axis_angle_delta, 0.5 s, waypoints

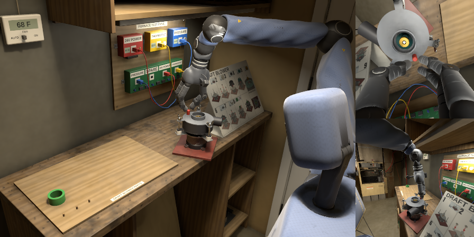R 680 -333 180, 22 0 -98, 45 89 11, 15, tips 0 -19 177, 15 19 178, -15 18 178. Base. Camera -30 583 654, 58 -70 -42, -76 -65 4

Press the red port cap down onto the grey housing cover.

position: -0.2 -1.8 -0.2; rotation: -0.75 0.19 -0.63 0.1; gripper: 1.6; thumb: 0.0 0.0 0.0; index: 0.0 0.0 0.0; middle: 0.0 0.0 0.0
base: 0.0 0.0 0.0
